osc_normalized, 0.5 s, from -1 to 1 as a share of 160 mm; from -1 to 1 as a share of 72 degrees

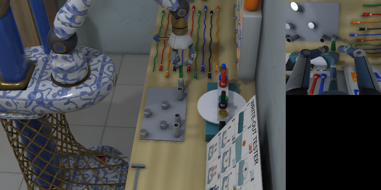R 492 73 157, 0 0 -100, 54 84 0, 29, tips 0 -23 147, 20 11 147, -19 11 147. Base. Camera 544 -1331 1302, -11 72 -68, 99 8 -7

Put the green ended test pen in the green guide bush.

[0.001, 0.001, -0.046, 0.000, 0.000, 0.000, 0.59, 0.000, 0.000, 0.000, 0.000, 0.000, 0.000, 0.000, 0.000, 0.000, 0.000, 0.000, 0.000]
